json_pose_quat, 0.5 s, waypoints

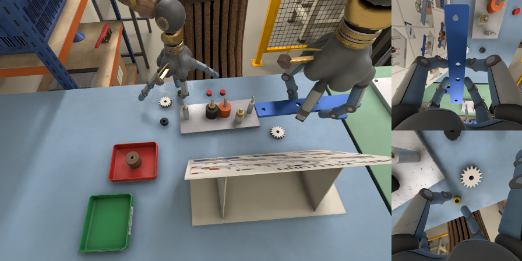R 405 -259 29, -1 0 -100, -99 -13 1, 37, tips 0 -28 179, 146 0 158, 0 28 179, -146 0 158. L 699 24 209, 0 0 -100, -79 -61 0, 55, tips 0 38 179, 37 -1 178, 1 -37 178, -37 1 178. Base. Camera 961 -308 630, -52 9 -85, 22 97 -3
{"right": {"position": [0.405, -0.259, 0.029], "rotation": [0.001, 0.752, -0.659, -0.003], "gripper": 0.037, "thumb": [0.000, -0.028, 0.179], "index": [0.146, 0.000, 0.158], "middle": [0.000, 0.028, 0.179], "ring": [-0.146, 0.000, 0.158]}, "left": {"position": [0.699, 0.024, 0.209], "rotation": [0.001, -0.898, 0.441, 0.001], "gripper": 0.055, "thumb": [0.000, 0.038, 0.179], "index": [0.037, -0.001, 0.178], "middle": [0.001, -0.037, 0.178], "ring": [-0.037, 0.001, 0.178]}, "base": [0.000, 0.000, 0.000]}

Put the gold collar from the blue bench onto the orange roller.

{"right": {"position": [0.405, -0.260, 0.019], "gripper": 0.025, "thumb": [0.000, -0.021, 0.179], "middle": [0.000, 0.022, 0.179], "ring": [-0.146, 0.000, 0.157]}, "left": {"position": [0.699, 0.024, 0.210], "gripper": 0.040, "thumb": [0.001, 0.028, 0.175], "index": [0.024, 0.008, 0.173], "middle": [-0.008, -0.024, 0.173], "ring": [-0.026, -0.007, 0.174]}}
